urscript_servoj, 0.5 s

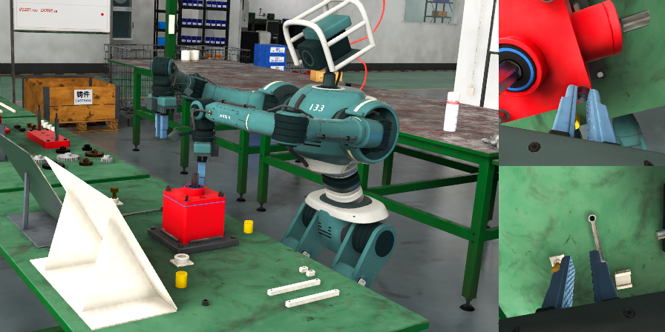R joints 99 62 -78 103 -80 108 -136, 432 -311 243, 0 1 -100, 0 100 1, 20. L joints 96 6 -91 84 96 -91 -132, 436 -51 153, -1 0 -100, -51 -86 0, 13. Torso joints 348. Base. Camera 1423 1582 654, -56 -80 -23, -82 56 6
servoj([1.7353, 1.0775, -1.3665, 1.7971, -1.4030, 1.8842, -2.3809]) # right
rq_move(209) # right
servoj([1.6772, 0.0977, -1.5811, 1.4715, 1.6823, -1.5818, -2.3037]) # left
rq_move(226) # left
set_torso([0.348])
set_base([0.000, 0.000, 0.0000])

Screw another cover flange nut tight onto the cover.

servoj([1.6792, 0.0957, -1.5834, 1.4719, 1.6772, -1.5843, -2.3117]) # left
rq_move(191) # left
set_base([0.000, 0.000, 0.0001])
